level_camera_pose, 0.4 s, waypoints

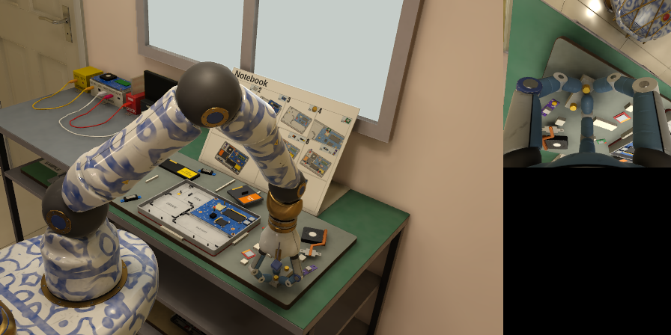R 105 785 861, 0 100 0, -79 0 61, 18, tips 0 -17 133, 15 9 133, -15 9 132. Base. Camera 812, 3 50 86, 100 -7 0
R526696465500600500421500561018t500500500i500500500m500500500 B500500500

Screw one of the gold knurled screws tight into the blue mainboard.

R526696465500600500421500561006t500507500i494496500m505497501
